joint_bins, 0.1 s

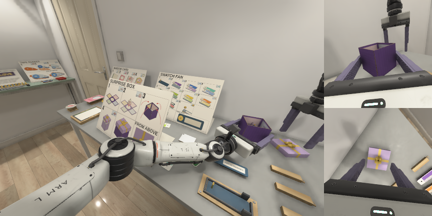R joints 110 40 -124 28 -64 94 -112, 572 -523 916, 0 0 -100, -99 -11 0, 89. L joints 75 -14 -97 59 -40 -21 -59, 576 -347 940, 55 -83 0, -83 -55 0, 111. Torso joints 250. Base. Camera 161 10 1246, 87 10 -48, 11 -99 0

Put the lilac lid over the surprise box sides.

129 130 128 132 127 126 131 208 128 128 128 128 128 128 128 209 128 128 128 128
